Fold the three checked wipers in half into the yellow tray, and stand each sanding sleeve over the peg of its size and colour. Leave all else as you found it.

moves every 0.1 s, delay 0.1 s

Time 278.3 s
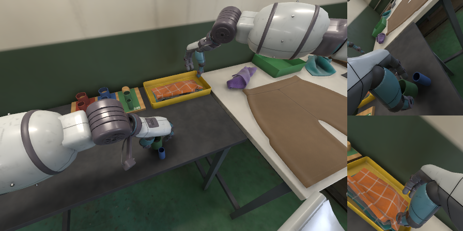C548 R526598413500600500447500585052t521522653i530594654m506594654e639538332 L486620328486597522415500447047t521476653i530408654m506409654e369564250 E468549

Lt500497500i500505500m500505500
Lt500497500i500505500m500505500
Lt500497500i500504500m500505500
Lt500501500i500505500m500499500
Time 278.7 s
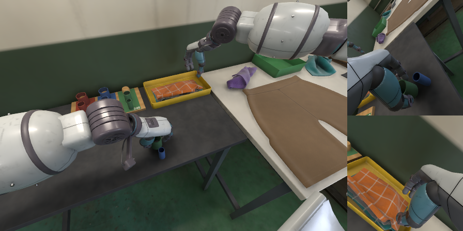C548 R526598413500600500447500585052t521522653i530594654m506594654e639538332 L486620328486597522415500447039t522474653i530415654m506414655e369564250 E468549

Li500505500m500499500
Lt500499500i500500499m500501499
Lt500494499i500501499m500504499
Lt500492499
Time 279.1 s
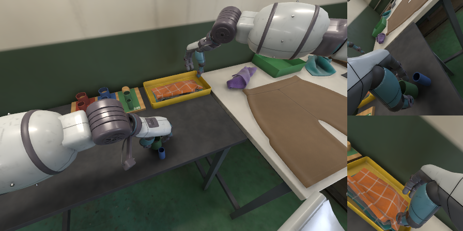C548 R526598413500600500447500585052t521522653i530594654m506594654e639538332 L486620328486597522415500447039t521475653i530417654m506414654e369564250 E468549

Lt500494499
Lt500494499i500502500
Lt500494499i500503500
hold
Lt500494499m500504499
L500498500t500493499i500503499
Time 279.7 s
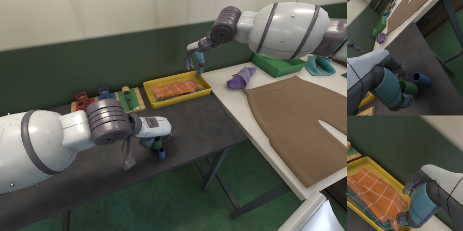C548 R526598413500600500447500585052t521522653i530594654m506594654e639538332 L486620328486597522415500447036t522472653i530417654m506414655e369564250 E468549

L500491500
L500483501
L498475505500500499500
L495472510e497479503
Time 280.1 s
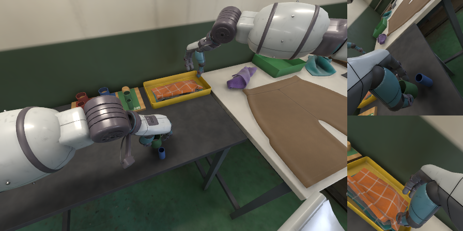C548 R526598413500600500447500585052t521522653i530594654m506594654e639538332 L486615328487597522415500447036t522472653i530417654m506415655e369561250 E468549

L489473519500501499500i500503499
L485477527500502499500t500492499
L482482532i500504500m500504499
L481486534t500491499
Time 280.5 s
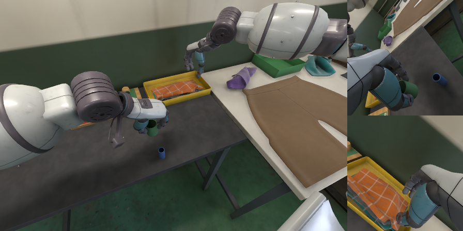C548 R526599413500600500447500585052t521522653i530594654m506594654e639539332 L480604337488597522414501449036t522472653i530417654m506415655e368553252 E468549

L480488535500501500500m500505499e502489506
L480491534i500505499e502490506
L479493534e503493506
L478495535e504496507
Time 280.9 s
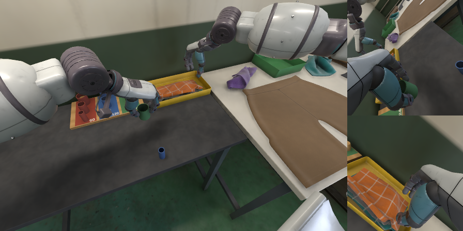C548 R526598413500600500447500585052t521522653i530594654m506594654e639538332 L472599352489597522413501450035t522472653i530418655m505415655e369549254 E468549

L478497536501500500500e505500507
L479499536501501500500e507502509
L479499535e508500511
L479501535e509501512
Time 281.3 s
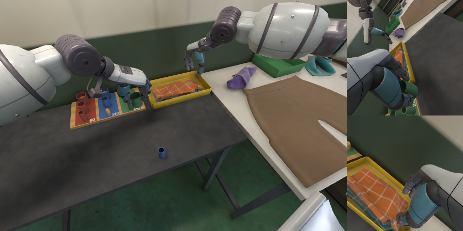C548 R526599413500600500447500585052t521522653i530594654m506594654e639539332 L463598367489597522413502451035t522472653i530418655m505415655e372549258 E468549

L478501535e510502513
L479500535e511503513
L478501535501501501500e512502514
L479500536e514501516
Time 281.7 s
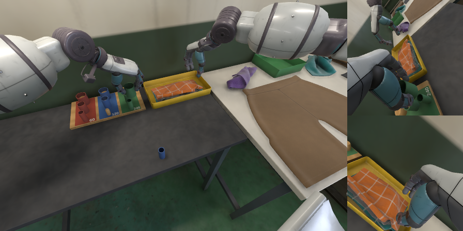C548 R526598413500600500447500585052t521522653i530594654m506594654e639538332 L453598382490597522413502451035t522472653i530418655m505415655e376550264 E468549

L478501536e515503516
L479502534e516503517
L482508528e514504514
L487514520e511506510
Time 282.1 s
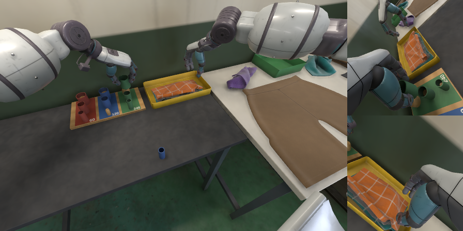C548 R526598413500600500447500585052t521522653i530594654m506594654e639538332 L444599396490597522412501452035t522472653i530418655m505415655e383551271 E468549

L493517512501501500500
L496515506
L498509502
hold
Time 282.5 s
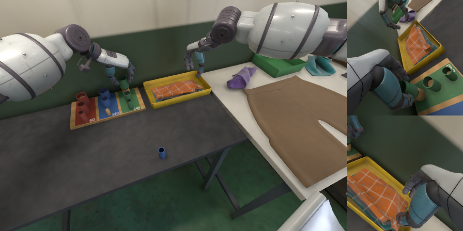C548 R526599413500600500447500585052t521522653i530594654m506594654e639538332 L441605401490597522412502453035t522472653i530418655m505415655e385555273 E468549

L500500500
hold
hold
L500502500498500501500
L500503501
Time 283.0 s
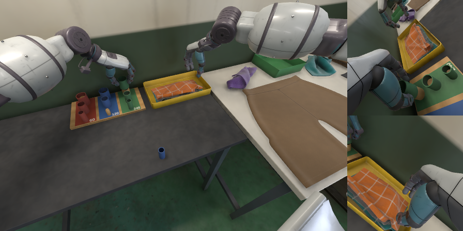C548 R526599413500600500447500585052t521522653i530594654m506594654e639538332 L441605401490597523412501453035t522472653i530418655m505415655e386555273 E468549

L501503501498500500500
L500504500
L500504500
L500505500
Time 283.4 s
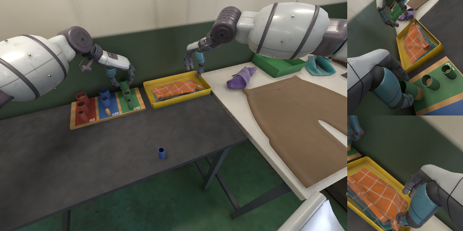C548 R526599413500600500447500585052t521522653i530594654m506594654e639538332 L441607401489597520412500453035t522472653i530418655m505415655e387555274 E468549

L500506499
L500507499
L500507500
L500508500
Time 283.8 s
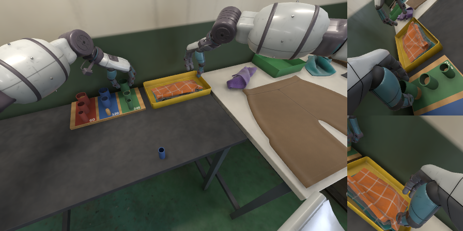C548 R526598413500600500447500585052t521522653i530594654m506594654e639538332 L441610401489597520412500453035t522472653i530418655m505415655e387557274 E468549

L500508500
L500508500
L500508500
L500508500
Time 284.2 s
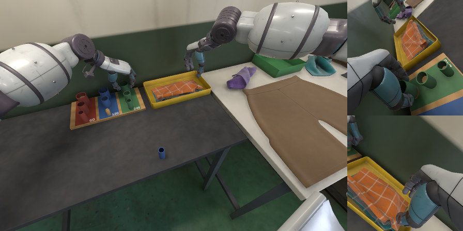C548 R526599413500600500447500585052t521522653i530594654m506594654e639538332 L441613401489597520412500453035t522472653i530418655m505415655e387559274 E468549

L500505500
hold
hold
Lt499494499i499503499m501504499
